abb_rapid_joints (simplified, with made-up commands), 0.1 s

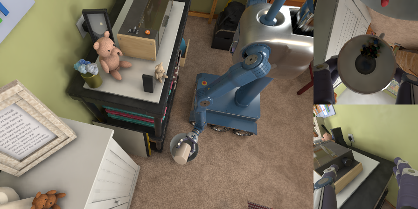R joints 166 26 82 47 -47 11, 668 -240 1120, 68 66 -33, 68 -73 -7, 126, tips 0 -75 146, 12 74 147, -12 74 147. L joints 43 15 55 54 83 -54, 313 577 360, 39 92 -8, -88 34 -32, 82, tips 0 51 146, 12 -48 146, -12 -48 146. Torso joints 481. Camera 416 863 1628, 12 -42 -90, -97 -24 -2
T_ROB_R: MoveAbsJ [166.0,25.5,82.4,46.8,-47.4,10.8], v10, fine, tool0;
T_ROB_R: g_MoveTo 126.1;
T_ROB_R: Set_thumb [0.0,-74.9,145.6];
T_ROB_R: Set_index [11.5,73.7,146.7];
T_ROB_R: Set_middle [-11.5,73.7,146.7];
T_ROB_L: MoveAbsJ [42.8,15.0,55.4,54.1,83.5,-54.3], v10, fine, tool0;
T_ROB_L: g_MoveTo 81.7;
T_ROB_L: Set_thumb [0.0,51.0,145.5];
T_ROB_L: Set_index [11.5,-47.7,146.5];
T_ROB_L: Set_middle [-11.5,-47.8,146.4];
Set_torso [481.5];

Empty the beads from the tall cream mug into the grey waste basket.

T_ROB_R: MoveAbsJ [166.0,25.6,82.5,46.8,-47.4,10.7], v10, fine, tool0;
T_ROB_R: Set_index [11.5,73.6,146.8];
T_ROB_R: Set_middle [-11.5,73.6,146.8];
T_ROB_L: MoveAbsJ [36.5,13.7,44.3,57.9,85.9,-59.2], v500, fine, tool0;
T_ROB_L: g_MoveTo 67.2;
T_ROB_L: Set_thumb [0.0,17.3,140.7];
T_ROB_L: Set_index [11.5,-20.8,143.5];
T_ROB_L: Set_middle [-11.5,-20.2,143.3];
